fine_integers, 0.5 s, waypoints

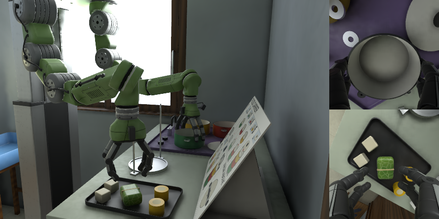R 531 -323 89, 0 0 -100, 71 70 0, 60, tips 18 -38 147, 18 38 146, -18 38 146, -18 -38 146. L 531 198 52, 0 0 -100, 83 -56 0, 126, tips 19 73 145, 18 -74 145, -18 -73 146, -18 73 146. Base. Camera 878 -874 384, -40 90 -19, 91 40 1
53083,-32269,8929,12086,28976,27,6026,1842,-3838,14699,1842,3788,14635,-1842,3787,14634,-1842,-3784,14635,53088,19796,5152,-27701,-14813,-7,12610,1886,7342,14535,1842,-7352,14518,-1842,-7262,14551,-1842,7275,14559,0,0,0

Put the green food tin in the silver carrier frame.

53076,-32270,8929,12088,28978,29,6010,1842,-3836,14705,1842,3764,14633,-1842,3764,14633,-1842,-3761,14633,53230,19246,12053,-28328,-13597,9,11594,1858,4123,15097,1842,-2299,15005,-1842,-2219,15032,-1842,1979,15000,5,6,-1
